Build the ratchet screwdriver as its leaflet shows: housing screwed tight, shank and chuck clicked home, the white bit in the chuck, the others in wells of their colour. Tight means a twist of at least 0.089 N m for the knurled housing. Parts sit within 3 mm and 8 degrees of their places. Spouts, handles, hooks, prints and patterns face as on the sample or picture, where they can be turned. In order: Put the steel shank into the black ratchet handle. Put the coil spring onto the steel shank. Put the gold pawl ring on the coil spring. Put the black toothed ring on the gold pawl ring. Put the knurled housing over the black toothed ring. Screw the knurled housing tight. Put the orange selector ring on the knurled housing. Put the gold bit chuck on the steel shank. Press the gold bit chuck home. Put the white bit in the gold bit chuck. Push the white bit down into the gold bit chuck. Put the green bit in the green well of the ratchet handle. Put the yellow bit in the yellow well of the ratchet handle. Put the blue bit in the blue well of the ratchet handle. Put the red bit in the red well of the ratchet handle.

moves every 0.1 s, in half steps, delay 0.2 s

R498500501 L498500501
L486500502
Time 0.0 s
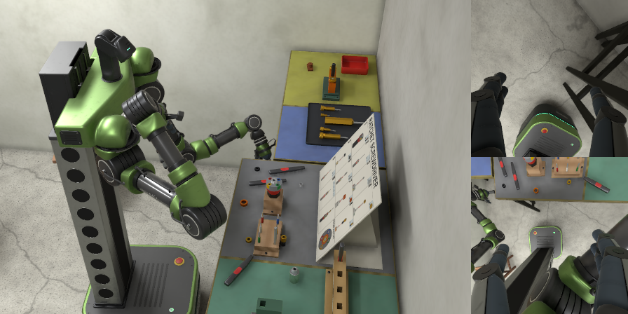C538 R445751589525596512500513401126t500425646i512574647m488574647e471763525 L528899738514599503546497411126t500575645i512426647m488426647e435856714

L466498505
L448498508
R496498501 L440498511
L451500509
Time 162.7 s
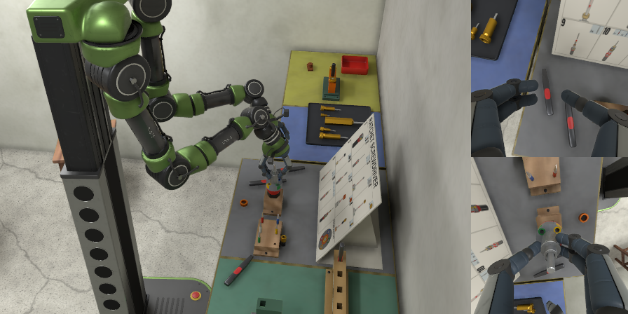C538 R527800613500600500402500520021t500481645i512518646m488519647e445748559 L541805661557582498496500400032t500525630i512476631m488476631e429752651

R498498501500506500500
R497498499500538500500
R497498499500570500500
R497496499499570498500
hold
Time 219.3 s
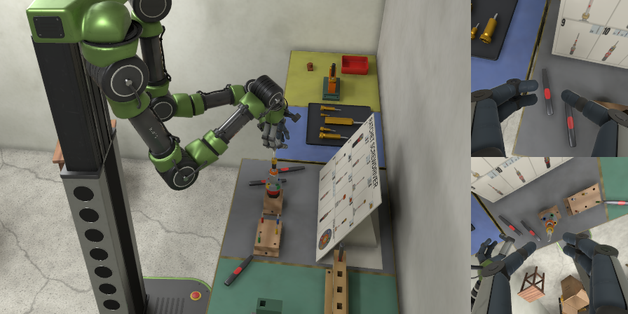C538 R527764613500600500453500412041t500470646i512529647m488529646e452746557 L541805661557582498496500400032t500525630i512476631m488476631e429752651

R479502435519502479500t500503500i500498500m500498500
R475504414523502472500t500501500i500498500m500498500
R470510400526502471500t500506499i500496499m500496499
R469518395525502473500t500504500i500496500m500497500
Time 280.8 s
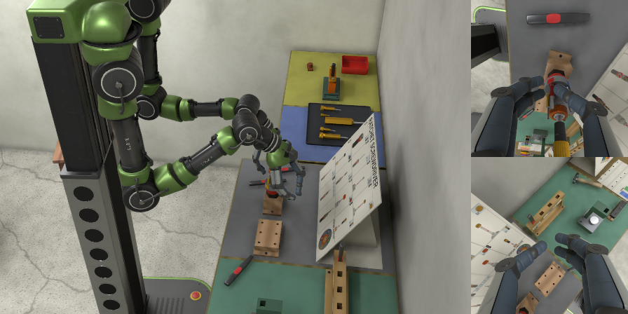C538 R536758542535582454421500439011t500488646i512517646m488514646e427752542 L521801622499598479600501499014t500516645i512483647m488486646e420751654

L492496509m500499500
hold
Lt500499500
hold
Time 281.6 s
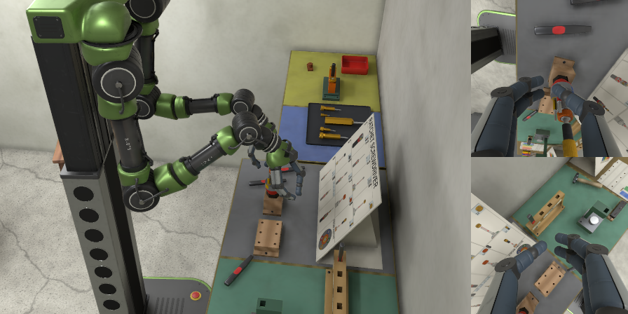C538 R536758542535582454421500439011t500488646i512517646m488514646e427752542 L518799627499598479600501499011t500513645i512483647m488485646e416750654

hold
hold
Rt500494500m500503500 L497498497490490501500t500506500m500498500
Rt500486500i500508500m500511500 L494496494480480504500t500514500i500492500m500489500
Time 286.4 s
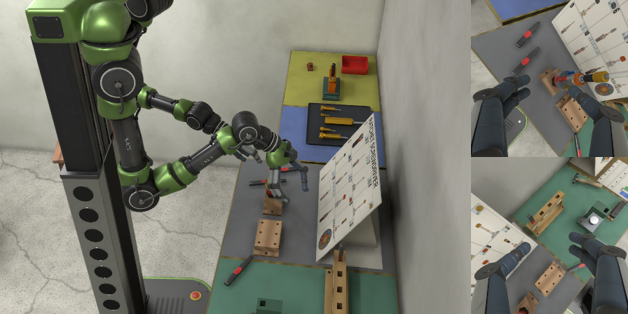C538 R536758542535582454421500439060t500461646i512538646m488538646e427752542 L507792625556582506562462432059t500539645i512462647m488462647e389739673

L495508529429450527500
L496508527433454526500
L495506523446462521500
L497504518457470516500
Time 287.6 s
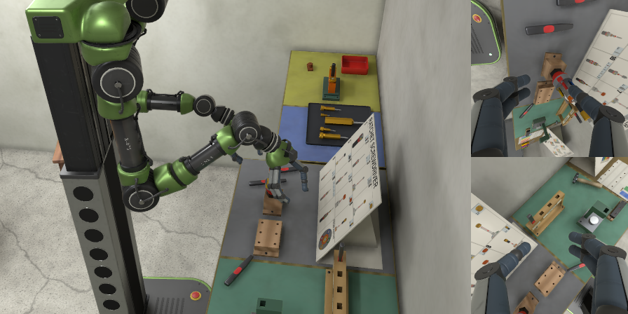C538 R536758542535582454421500439060t500461646i512538646m488538646e427752542 L506794632539586468591459501059t500539645i512462647m488462647e383739654

hold
hold
hold
hold
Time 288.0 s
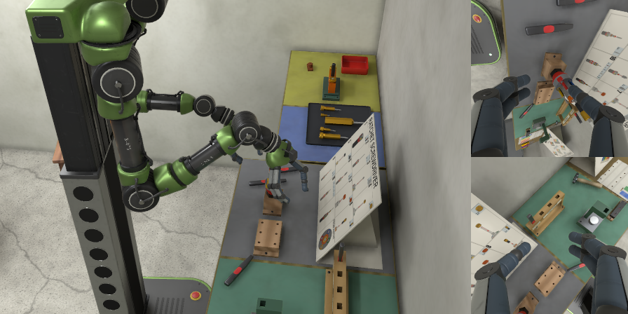C538 R536758542535582454421500439060t500461646i512538646m488538646e427752542 L506794632539586468591459501059t500539645i512462647m488462647e383739654

hold
hold
hold
hold
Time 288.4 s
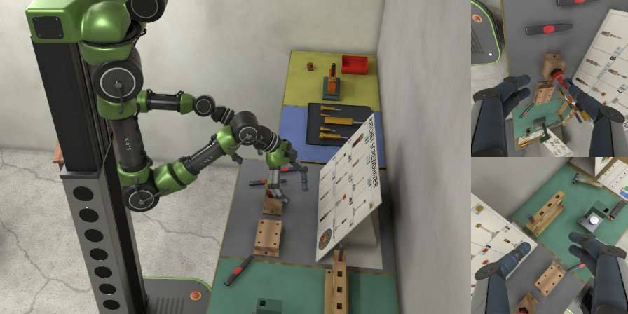C538 R536758542535582454421500439060t500461646i512538646m488538646e427752542 L506794632539586468591459501059t500539645i512462647m488462647e383739654

done
